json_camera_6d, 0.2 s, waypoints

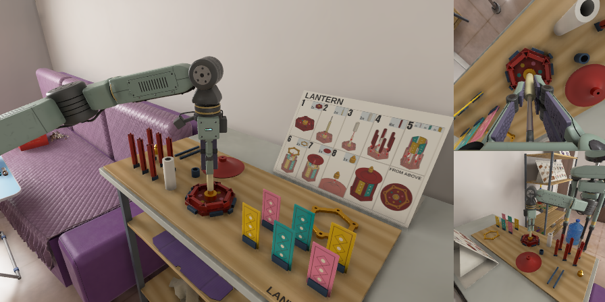R -47 40 734, 0 90 43, -9 -43 90, 16. Base. Camera 480, 0 -90 -43
{"arm": {"position": [-0.047, 0.040, 0.734], "rotation": [-0.996, 0.039, -0.080, -0.089, -0.426, 0.900], "gripper": 0.016}, "base": [0.000, 0.000, 0.000]}

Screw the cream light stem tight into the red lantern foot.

{"arm": {"position": [-0.046, 0.040, 0.735], "rotation": [-0.996, 0.039, -0.084, -0.092, -0.427, 0.900], "gripper": 0.028}, "base": [0.000, 0.000, 0.000]}
